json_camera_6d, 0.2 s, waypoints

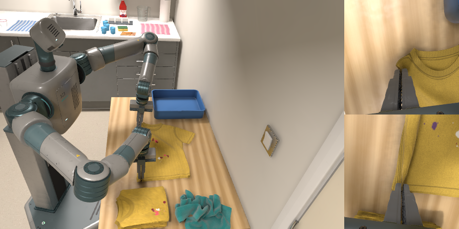R -150 295 1220, -8 79 60, 99 -1 15, 4. L -199 62 1517, -18 79 59, 98 6 21, 3. Base. Camera 1798, 8 -79 -61
{"right": {"position": [-0.150, 0.295, 1.220], "rotation": [-0.129, -0.608, 0.784, 0.988, -0.014, 0.151], "gripper": 0.004}, "left": {"position": [-0.199, 0.062, 1.517], "rotation": [-0.126, -0.613, 0.780, 0.976, 0.063, 0.206], "gripper": 0.003}, "base": [0.000, 0.000, 0.000]}

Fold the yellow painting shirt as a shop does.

{"right": {"position": [-0.156, 0.299, 1.222], "rotation": [-0.129, -0.607, 0.784, 0.988, -0.013, 0.153], "gripper": 0.004}, "left": {"position": [-0.205, 0.066, 1.519], "rotation": [-0.126, -0.614, 0.779, 0.975, 0.070, 0.212], "gripper": 0.000}, "base": [0.000, 0.000, 0.000]}
